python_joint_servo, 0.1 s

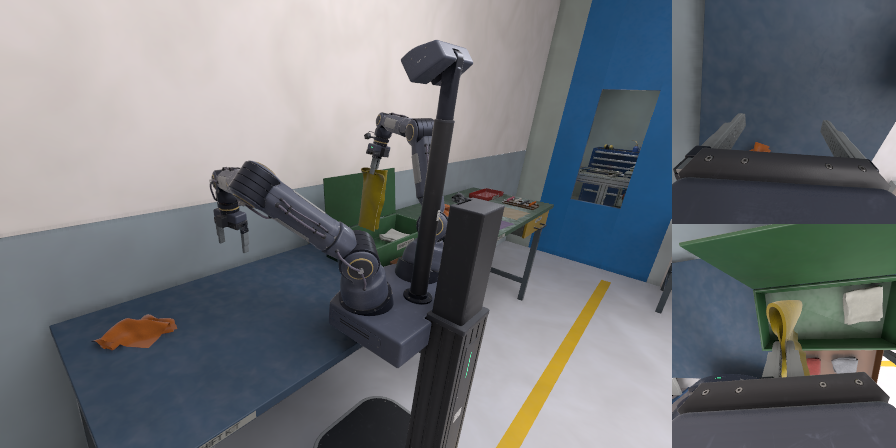R joints -24 25 -58 63 13 92 -29, 485 -369 1222, 8 14 -99, 1 -99 -14, 6. L joints 49 37 58 86 -47 77 -65, 495 334 1043, 2 -8 -100, -98 -17 0, 110. Torso joints 570. Base. Camera -509 889 1523, 65 -68 -33, -71 -71 6
right.servo_j([-0.422, 0.434, -1.005, 1.106, 0.224, 1.606, -0.499])
right.gripper.move(0.006)
left.servo_j([0.855, 0.647, 1.006, 1.495, -0.827, 1.349, -1.130])
left.gripper.move(0.110)
torso.move(0.570)
base.move(0.000, 0.000, 0.000)

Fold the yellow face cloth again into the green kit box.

right.servo_j([-0.420, 0.433, -1.004, 1.106, 0.226, 1.608, -0.499])
